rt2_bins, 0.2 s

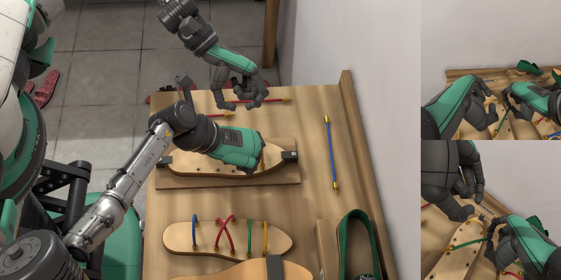R 549 -30 960, 9 3 -100, 99 6 9, 0, tips 18 37 107, 24 52 108, 7 45 62, -10 43 56, -22 42 51. L 546 46 1020, 5 -70 -71, -100 -7 -1, 7, tips 18 -31 106, 18 -63 108, 6 -44 74, -10 -41 64, -22 -40 59. Base. Camera 511 -521 1813, -3 54 -84, 100 0 -3

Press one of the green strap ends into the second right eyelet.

0 132 129 122 138 132 146 254 128 128 128 128 128 128 128 128 128 128 128 128 128 128 128 126 141 130 147 124 112 237 128 128 128 128 128 128 128 128 128 128 128 129 128 129 129 128 128 128
